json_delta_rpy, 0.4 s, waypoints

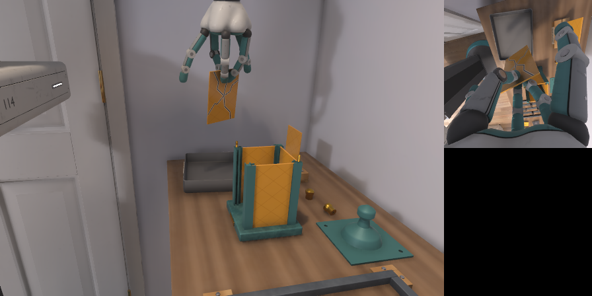R 502 176 281, 2 14 -99, 41 -90 -12, 0, tips 0 -7 145, 90 -29 145, 6 7 148, -6 6 148, -89 -29 145. Base. Camera 369 -463 342, 19 92 -34, 98 -19 1

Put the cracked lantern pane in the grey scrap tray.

{"arm": {"position": {"x": -6.9, "y": 82.9, "z": -64.7}, "rotation": {"roll": 6.1, "pitch": 5.9, "yaw": -26.3}, "grip": 0.04, "thumb": {"thumb_x": 0.0, "thumb_y": 16.6, "thumb_z": -11.1}, "index": {"index_x": -0.3, "index_y": 0.2, "index_z": 0.2}, "middle": {"middle_x": -11.9, "middle_y": -14.1, "middle_z": -11.2}, "ring": {"ring_x": 13.0, "ring_y": -17.0, "ring_z": -14.0}, "little": {"little_x": -0.1, "little_y": 0.0, "little_z": -0.1}}}
